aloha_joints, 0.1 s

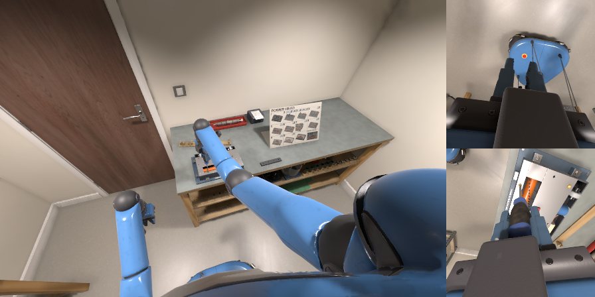R joints -13 44 55 0 -98 -105, 663 -81 1058, 1 0 -100, 88 48 0, 30. L joints 3 -2 114 0 -112 -3, 414 235 1005, 0 0 -100, 0 -100 0, 22. Torso joints 844. Base. Head -16 49. Camera 105 -21 1767, 63 -18 -76, -28 -96 0
[0.056, -0.031, 1.985, -0.001, -1.951, -0.058, 0.23, -0.229, 0.765, 0.953, -0.005, -1.712, -1.839, 0.32, 0.844, 0.000, 0.000, 0.000, -0.279, 0.856]

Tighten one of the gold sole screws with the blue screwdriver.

[0.056, -0.029, 1.982, -0.001, -1.950, -0.058, 0.23, -0.229, 0.770, 0.934, -0.007, -1.702, -1.438, 0.00, 0.844, 0.000, 0.000, 0.000, -0.278, 0.856]
